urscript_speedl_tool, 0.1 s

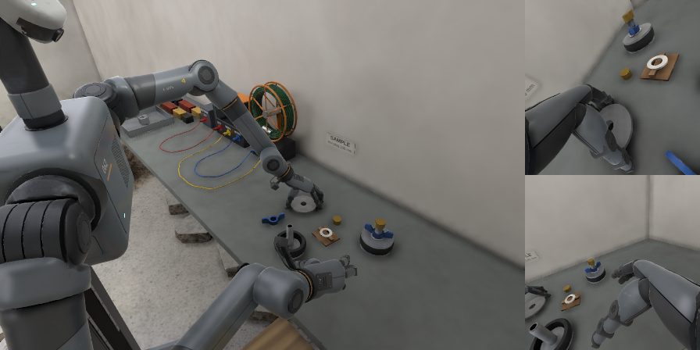R 111 606 479, 1 67 74, 100 0 -2, 96, tips 17 -13 121, 29 106 123, 6 107 124, -13 40 66. L 107 732 845, 3 100 0, -100 3 0, 96, tips 17 13 122, 29 -106 123, 6 -107 124, -18 -107 121. Base. Camera 1595, -3 57 82, 100 6 0

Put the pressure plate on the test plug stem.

speedl(in_tool([0.000, 0.000, 0.000, 0.00, 0.00, 0.00]), a=5) # right
rq_move(0) # right
set_thumb([0.000, 0.000, 0.000]) # right
set_index([0.000, 0.000, 0.000]) # right
set_middle([0.000, 0.000, 0.000]) # right
set_ring([0.000, 0.000, 0.000]) # right
speedl(in_tool([0.000, 0.000, 0.000, 0.00, 0.00, 0.00]), a=5) # left
rq_move(0) # left
set_thumb([0.000, 0.000, 0.000]) # left
set_index([0.000, 0.000, 0.000]) # left
set_middle([0.000, 0.000, 0.000]) # left
set_ring([0.000, 0.000, 0.000]) # left
set_base([0.000, 0.000, 0.00])
